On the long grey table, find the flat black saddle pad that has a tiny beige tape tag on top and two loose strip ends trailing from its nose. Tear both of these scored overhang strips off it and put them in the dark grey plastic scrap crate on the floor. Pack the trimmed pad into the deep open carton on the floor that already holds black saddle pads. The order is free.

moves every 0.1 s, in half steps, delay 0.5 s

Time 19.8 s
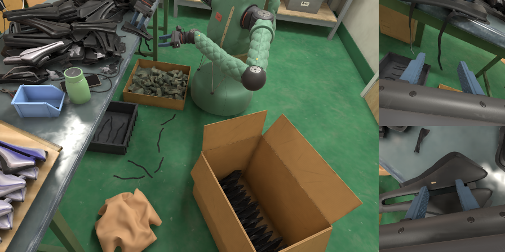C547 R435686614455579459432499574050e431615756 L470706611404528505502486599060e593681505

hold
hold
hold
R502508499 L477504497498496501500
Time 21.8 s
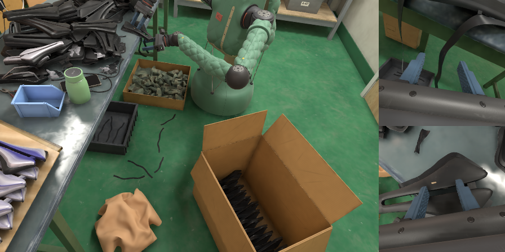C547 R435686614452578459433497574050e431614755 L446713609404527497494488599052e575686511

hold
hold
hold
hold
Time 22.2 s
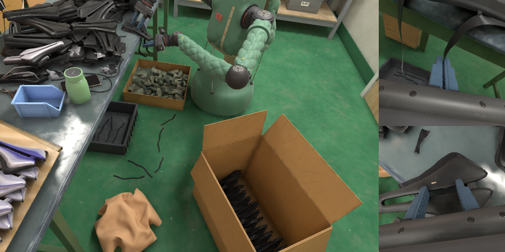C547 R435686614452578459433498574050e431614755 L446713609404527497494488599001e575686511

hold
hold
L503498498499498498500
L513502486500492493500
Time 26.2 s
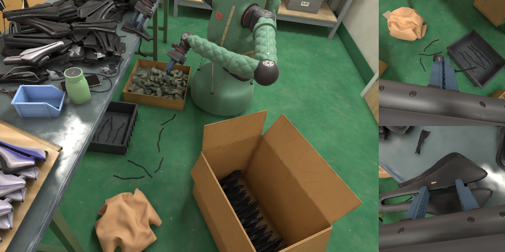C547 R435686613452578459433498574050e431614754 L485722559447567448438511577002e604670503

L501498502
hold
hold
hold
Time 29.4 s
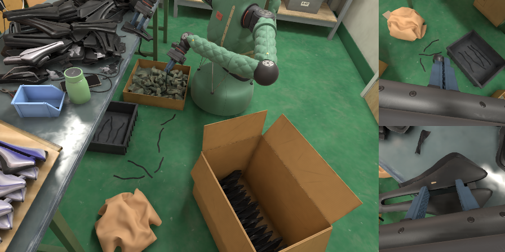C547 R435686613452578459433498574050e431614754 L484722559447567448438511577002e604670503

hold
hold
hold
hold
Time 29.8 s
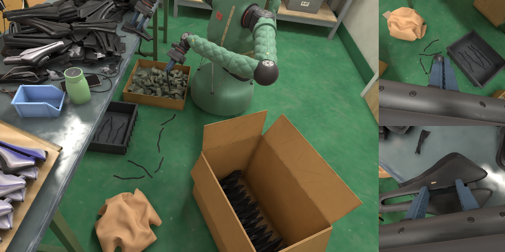C547 R435686613452578459433498574050e431614754 L484722559447567448438511577002e604670503

hold
hold
hold
hold
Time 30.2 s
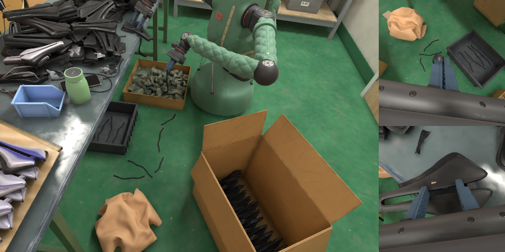C547 R435686613452578459433498574050e431614754 L484722559447567448438511577002e604670503

hold
hold
hold
hold
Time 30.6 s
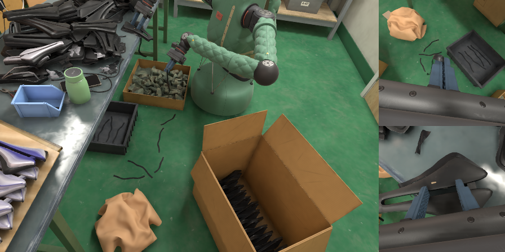C547 R435686613452578459433498574050e431614754 L484722559447567448438511577002e604670503

hold
hold
hold
hold
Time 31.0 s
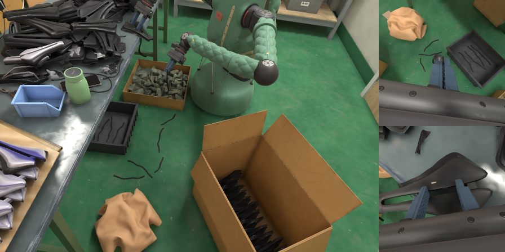C547 R435686613452578459433498574050e431614754 L484722559447567448438511577002e604670503

hold
hold
hold
hold
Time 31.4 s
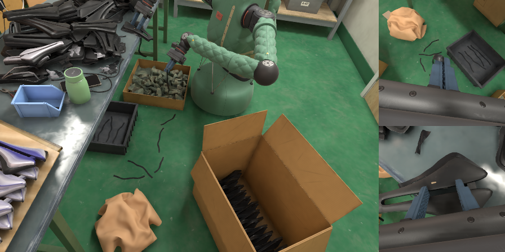C547 R435686613452578459433498574050e431614754 L484722559447567448438511577002e604670503

hold
hold
hold
hold
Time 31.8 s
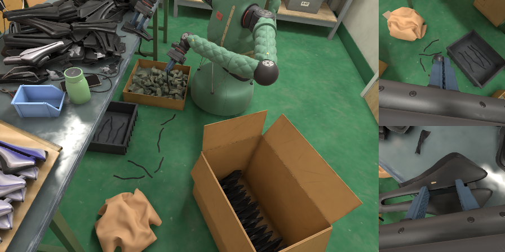C547 R435686613452578459433498574050e431614754 L484722559447567448438511577002e604670503

hold
hold
hold
hold
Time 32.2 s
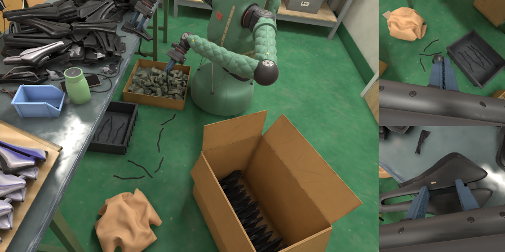C547 R435686613452578459433498574050e431614754 L484722559447567448438511577002e604670503

hold
hold
hold
hold
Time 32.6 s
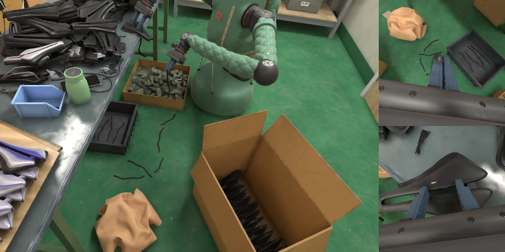C547 R435686613452578459433498574050e431614754 L484722559447567448438511577002e604670503

hold
hold
hold
hold
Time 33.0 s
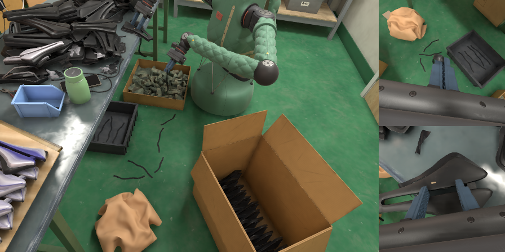C547 R435686613452578459433498574050e431614754 L484722559447567448438511577002e604670503

hold
hold
hold
hold
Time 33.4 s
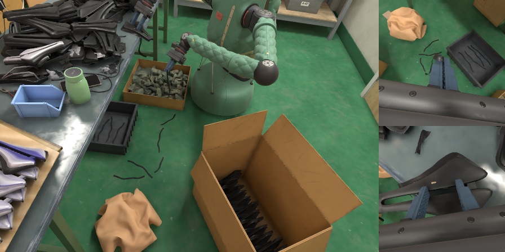C547 R435686613452578459433498574050e431614754 L484722559447567448438511577002e604670503

hold
hold
hold
R497528502 L481524504505502493500
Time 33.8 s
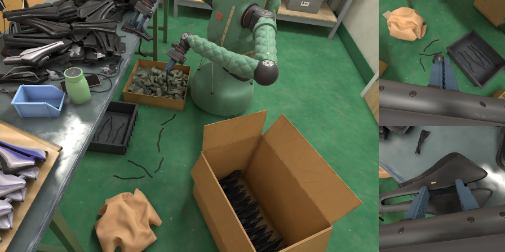C547 R435686613452578459433498574050e431614754 L484722559447567448438511577002e604670503

R498522504 L461552509514506485500
R498518504e493516500 L447574512521510481500e456528507
R500512504e494512501 L441582514525510479500e449528511
R500506504e496508500 L439588515525510476500e443534513
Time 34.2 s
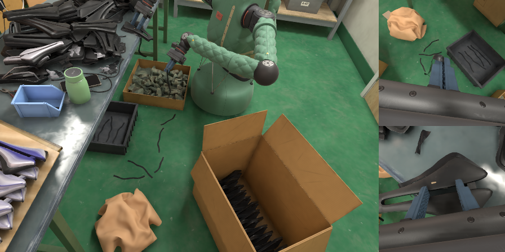C547 R435686613452578459433498574050e431614754 L484722559447567448438511577002e604670503

R500502504 L437588516527512475500e438540517
R502502503 L437586516525512476500e437540518
R502502503 L435580515522512482500e432540523
L422570513513510495500
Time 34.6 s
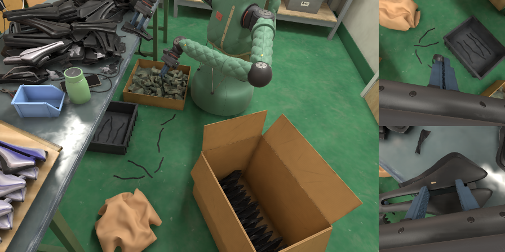C547 R435686613453578459433499574050e431614755 L474737561455580461444509582002e595675505

L408554509502510511500
L399544510492508523500
L394536509488508530500e440546532
L390532511485508534500e441550537
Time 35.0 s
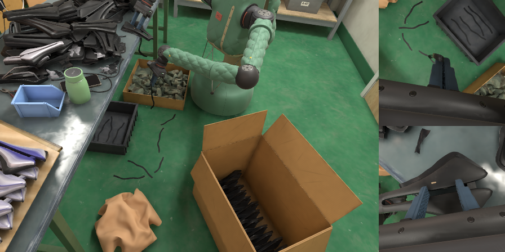C547 R435686613455579459432499574050e431615756 L460757565468593480452502588002e582683509

L390530511485508534500e442552539
L390532511485506534500e442560543
R503502501 L391530508486506536500e444564547
L394528509485508534500e446566550
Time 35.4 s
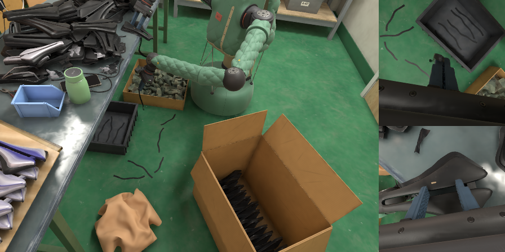C547 R435686613455579459432500574050e431614756 L439767567456588480457499590002e569692515

L397532509485508534500e446570555
L402540511485506530500e446570562
L413550509487506521500e446570566
L431564508489506513500e452564565
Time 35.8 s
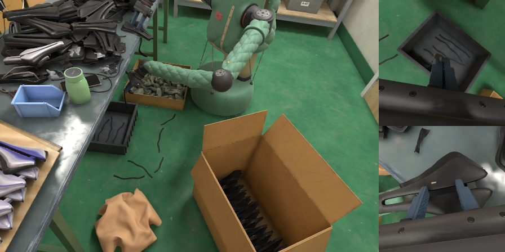C547 R435686614455579459432500573050e431614756 L415775569436572475462498593002e557702524

L450576506490506503500e455552561
L471580503494504494500e459536554
L488586503496502486500e462528550
L498590501496502481500e464524549
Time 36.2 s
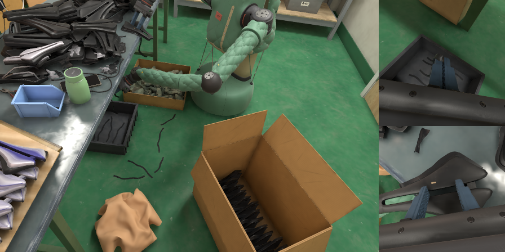C547 R435686614455579459432500573050e431614756 L393784571422556472467501594002e546715536

L503594501497502479500e460522551
L504594500498500476500e460522555
L507592500498500476500e459526561
L507590500498502476500e462530566
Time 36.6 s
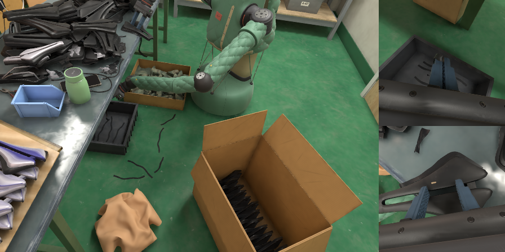C547 R435686614455579459432500573050e431614755 L386802572423557472470506595002e538723546

L506590499499502478500e459534573
L505580501498500480500
L505564501499500482500
L504532500
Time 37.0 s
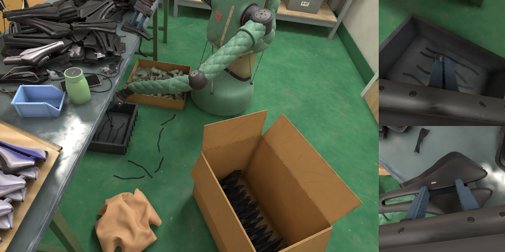C547 R435686614455579459432500573050e431614755 L386823572433568471473513595002e531727556

L503510501
hold
hold
hold
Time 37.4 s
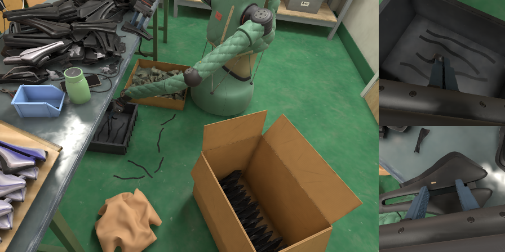C547 R435686614455579459432500573050e431614755 L387841572444577471476518595002e525732569

hold
L503496498
hold
hold
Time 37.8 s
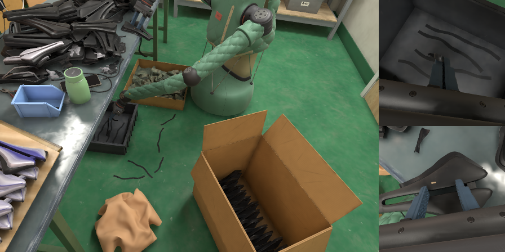C547 R435686614455579459432499573050e431614755 L387843572445578471476518595002e524733570

hold
hold
hold
hold
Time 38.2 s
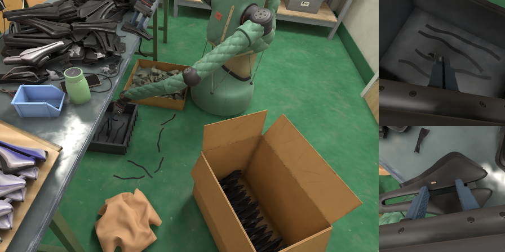C547 R435686614455579459432499573050e431614755 L387843572445578471476518595002e525733570

hold
hold
hold
hold
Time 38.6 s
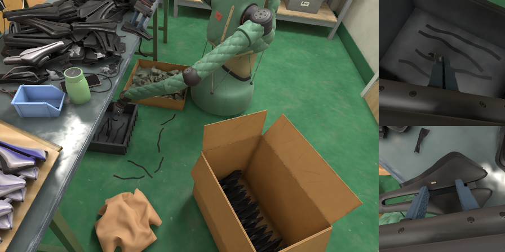C547 R435686614455579459432499573050e431614755 L387843572445578471476518595002e525733570

hold
hold
L502496499500500500528
hold
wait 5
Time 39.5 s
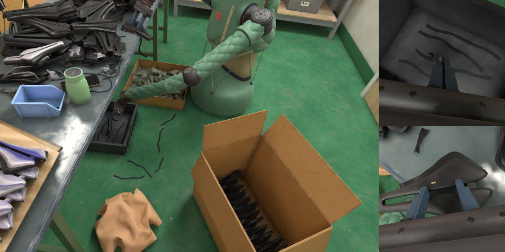C547 R435686614455579459432499573050e431614755 L387843572445578471476518595011e525733570

hold
L503482501
L505452501
L510424501500500500530e508460458
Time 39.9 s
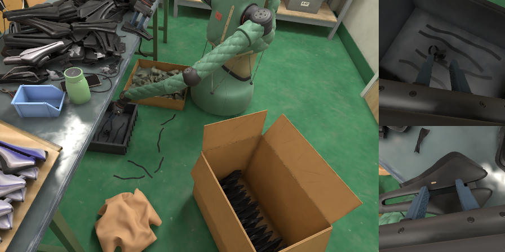C547 R435686614455579459432499573050e431614755 L387843572445578471476518595030e524733570

L522408506e517448442
L537400508499502503500e526446429
L553400511500502504500
L563408512
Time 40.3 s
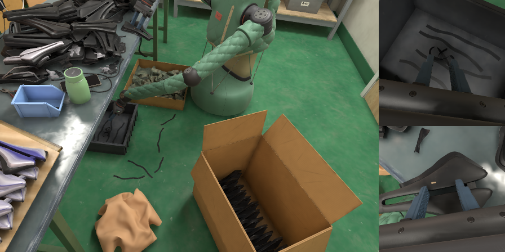C547 R435686614455579459432499573050e431613755 L388838572445578471476518595030e525731566

L568412514502500503500e550460434
L568414514502502503500e550458439
L566414515501502506500e548462444
L568414514501502506500e552466447
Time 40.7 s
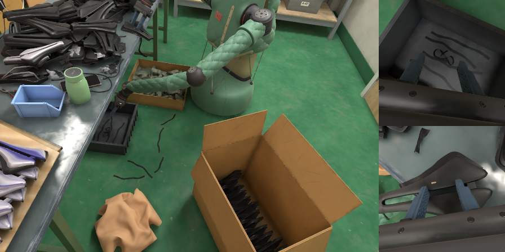C547 R435686614455579459432499573050e431614755 L395818573443577471476518595060e532718550

L566412515502502508500e552468451
L566410515503502510500e556470453
L565410516503502512500e558476457
L562408515502504515500e559476459
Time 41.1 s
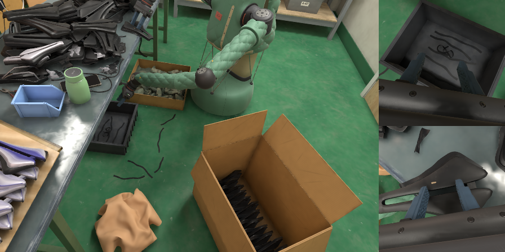C547 R435686614455579459432499573050e431614755 L409800576440575472477517596060e543708535

L560406516504504519500e561482462
L557406515505504520500e566482462
L556406516504506523500e566488466
L556404516503506526500e570494469
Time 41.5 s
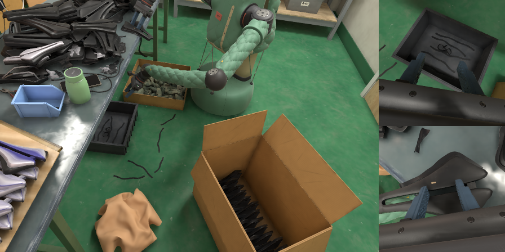C547 R435686614455579459432499573050e431614755 L423782579435571474477514596060e556701524

L554402517504506528500e570502473
L554398517506508531500e574506476
L551402516506508531500e574506476
L553398515505508532500e573506478
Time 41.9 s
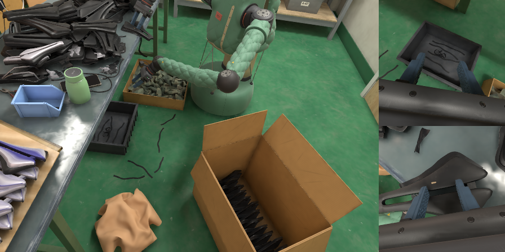C547 R435686614455579459432499573050e431614756 L436762582424561479479507597060e570696515

L554398517505508532500e571508482
L554400517505508532500e568510486
L554398517506508534500e566512490
L548408516505506529500
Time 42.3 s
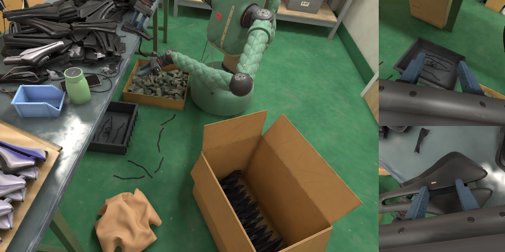C547 R435686614455579459432499573050e431614756 L447741586412545485483499599060e586695509

L540422514505506525500
L528444509503504517500
L514476504501502509500
L503492501
